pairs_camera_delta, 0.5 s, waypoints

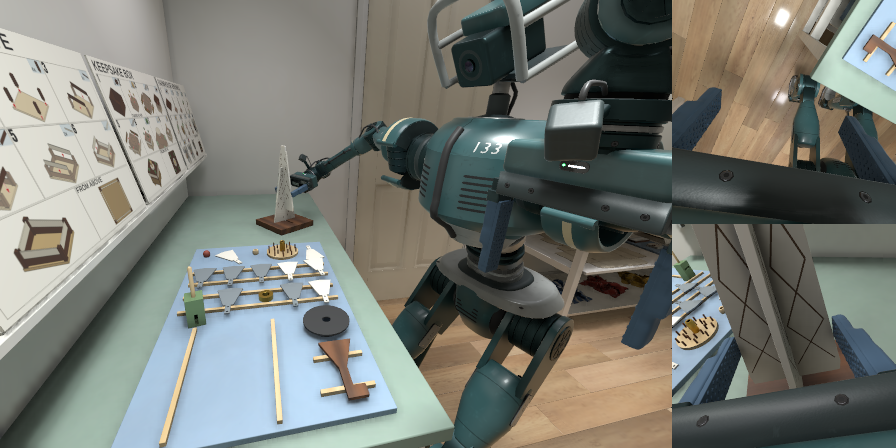R -192 -126 1182, -65 50 -57, -74 -26 62, 86. L 188 55 268, -4 94 35, -48 -32 82, 110. Base. Camera 1209, 4 -94 -34

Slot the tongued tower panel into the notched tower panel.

R: position x=-2 y=+35 z=+14 rotation rx=+0.1 ry=+0.1 rz=+0.0 grip=-10 | L: position x=+0 y=+0 z=+0 | base forward=-1 left=+0 turn_left=+0.0
